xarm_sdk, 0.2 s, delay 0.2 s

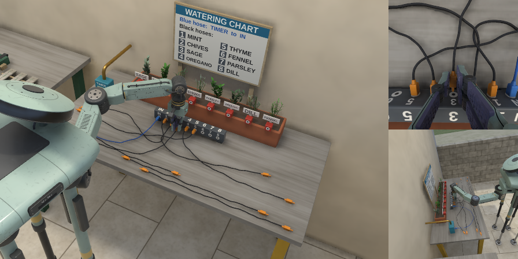R 798 -81 51, -1 -1 -100, -14 99 0, 13. Base. Camera -378 -838 1320, 64 36 -67, 54 -84 6
arm.set_servo_cartesian([797.9, -81.1, 50.9, -179.8, -0.9, -171.8])
arm.set_gripper_position(92)
base.move(0.0, 0.0, 0.0)

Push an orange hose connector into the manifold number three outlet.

arm.set_servo_cartesian([803.3, -79.8, 50.9, -180.1, -0.4, -171.8])
arm.set_gripper_position(1)
base.move(0.3, 0.0, 0.0)
